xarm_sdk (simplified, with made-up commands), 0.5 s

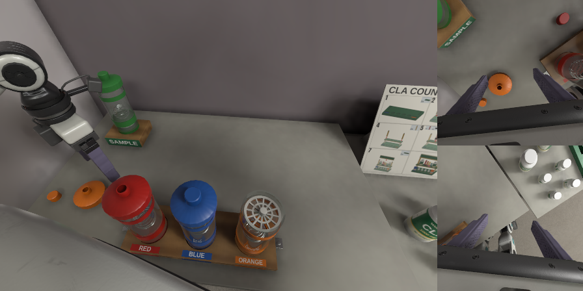R 368 -309 276, 0 1 -100, -50 -86 -1, 100. L 298 415 121, 1 -1 -100, -26 -97 1, 104. Base. Head 21 48. Camera 144 28 509, 63 24 -74, 36 -93 0
right.set_servo_cartesian([368.0, -308.7, 276.4, -179.6, 0.0, -30.2])
right.set_gripper_position(665)
left.set_servo_cartesian([297.9, 414.8, 120.6, 179.5, -0.5, -14.8])
left.set_gripper_position(693)
base.move(0.0, 0.0, 0.0)
head.move(20.8, 48.0)

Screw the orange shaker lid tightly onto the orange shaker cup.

right.set_servo_cartesian([368.0, -308.6, 276.2, -179.6, -0.1, -30.2])
left.set_servo_cartesian([252.1, 473.8, 63.6, 179.9, -0.2, -14.9])
